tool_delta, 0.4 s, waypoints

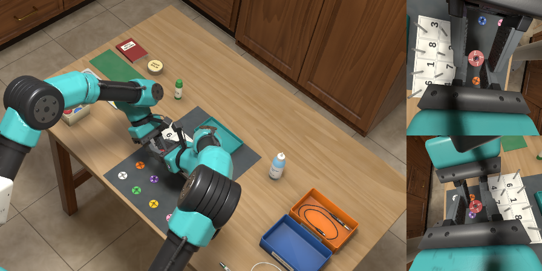R 13 1413 1013, -62 50 61, 70 0 71, 40. L -3 1438 1029, 46 76 -45, -70 0 -71, 27. Camera 1549, 8 79 60, 100 -10 0

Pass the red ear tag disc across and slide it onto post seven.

R499500477499499501500 L500500500500500500498
